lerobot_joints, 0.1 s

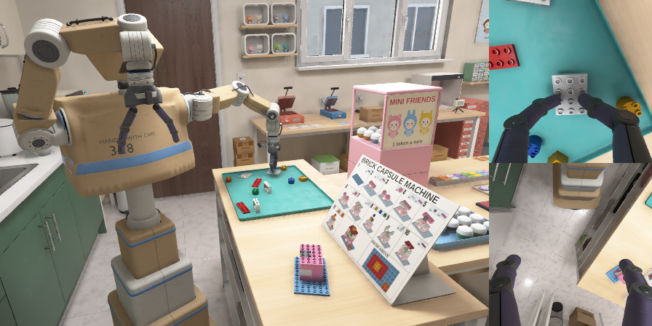R joints 148 -8 -114 72 -84 63 71, 341 -55 419, 0 0 -100, 0 100 0, 126, tips 0 -74 146, 0 74 147. L joints 77 118 -118 70 -54 18 -12, -36 728 45, 0 1 -100, -53 85 1, 21, tips 0 18 146, 0 -20 147. Torso joints 543. Base. Camera 1128 -347 629, -75 57 -33, 62 79 -4
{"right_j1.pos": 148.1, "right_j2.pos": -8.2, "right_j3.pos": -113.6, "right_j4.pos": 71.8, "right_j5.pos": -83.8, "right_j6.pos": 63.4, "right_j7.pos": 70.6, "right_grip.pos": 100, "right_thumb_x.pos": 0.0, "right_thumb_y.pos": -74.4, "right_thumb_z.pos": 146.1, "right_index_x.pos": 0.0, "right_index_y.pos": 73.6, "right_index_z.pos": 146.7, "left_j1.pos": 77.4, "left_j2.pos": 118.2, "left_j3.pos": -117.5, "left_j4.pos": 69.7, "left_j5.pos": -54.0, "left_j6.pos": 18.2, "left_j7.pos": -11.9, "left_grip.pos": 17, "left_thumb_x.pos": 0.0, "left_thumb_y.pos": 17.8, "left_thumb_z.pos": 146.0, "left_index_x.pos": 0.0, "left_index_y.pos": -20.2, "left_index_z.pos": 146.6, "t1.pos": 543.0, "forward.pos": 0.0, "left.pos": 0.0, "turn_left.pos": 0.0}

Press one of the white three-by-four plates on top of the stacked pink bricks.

{"right_j1.pos": 148.1, "right_j2.pos": -8.2, "right_j3.pos": -113.7, "right_j4.pos": 71.7, "right_j5.pos": -83.8, "right_j6.pos": 63.4, "right_j7.pos": 70.6, "right_grip.pos": 100, "right_thumb_x.pos": 0.0, "right_thumb_y.pos": -74.4, "right_thumb_z.pos": 146.1, "right_index_x.pos": 0.0, "right_index_y.pos": 73.6, "right_index_z.pos": 146.8, "left_j1.pos": 75.8, "left_j2.pos": 116.6, "left_j3.pos": -110.8, "left_j4.pos": 75.2, "left_j5.pos": -58.0, "left_j6.pos": 14.2, "left_j7.pos": -6.0, "left_grip.pos": 5, "left_thumb_x.pos": 0.0, "left_thumb_y.pos": 8.8, "left_thumb_z.pos": 143.0, "left_index_x.pos": 0.0, "left_index_y.pos": -7.2, "left_index_z.pos": 142.6, "t1.pos": 543.0, "forward.pos": -0.1, "left.pos": 0.1, "turn_left.pos": 0.0}
